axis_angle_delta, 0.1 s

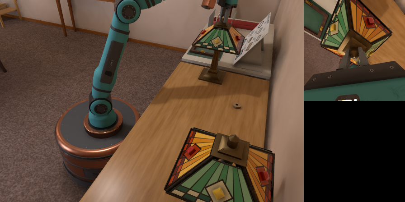R 485 599 374, 0 0 -100, 92 -39 0, 25. Base. Camera 1061 -620 809, -53 58 -62, 74 68 1

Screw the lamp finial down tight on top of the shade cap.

position: 0.0 0.0 -0.1; rotation: 0.18 -0.20 0.96 1.6; gripper: 3.6
base: 0.0 0.0 0.0
